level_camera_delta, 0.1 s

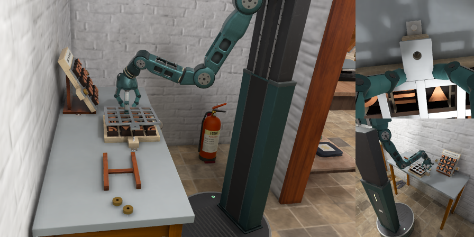R -177 573 1367, 1 100 2, 92 0 -39, 59, tips 0 -19 151, 28 16 152, -54 31 153. Base. Camera 637, 4 41 91, 100 -9 0

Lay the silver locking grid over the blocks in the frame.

R501513496482500496485t501527484i465472475m490506499 B500500500
